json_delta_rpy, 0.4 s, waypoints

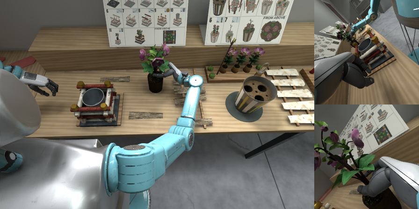R 574 -299 146, 0 99 -15, 100 0 0, 20, tips 16 22 124, 15 71 125, 6 43 74. L 442 202 154, 0 0 -100, -17 99 0, 14, tips 16 -32 125, 21 -62 125, 4 -61 125. Base. Camera -13 -296 787, 51 -1 -86, -3 -100 -1

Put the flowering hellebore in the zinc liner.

{"right": {"position": {"x": -0.5, "y": 9.2, "z": -0.3}, "rotation": {"roll": -0.1, "pitch": 0.5, "yaw": -0.5}, "grip": 0.11, "thumb": {"thumb_x": 0.0, "thumb_y": 6.0, "thumb_z": 0.0}, "index": {"index_x": 0.1, "index_y": -7.8, "index_z": 0.0}, "middle": {"middle_x": -0.1, "middle_y": 0.0, "middle_z": -0.7}}, "left": {"position": {"x": 0.2, "y": -0.5, "z": -0.1}, "grip": 0.16, "thumb": {"thumb_x": 0.0, "thumb_y": 0.6, "thumb_z": -0.4}, "index": {"index_x": -0.1, "index_y": -1.0, "index_z": 0.0}, "middle": {"middle_x": 0.0, "middle_y": -0.1, "middle_z": 0.0}}, "base": {"forward": -0.2, "left": -0.2, "turn_left": 0.0}}
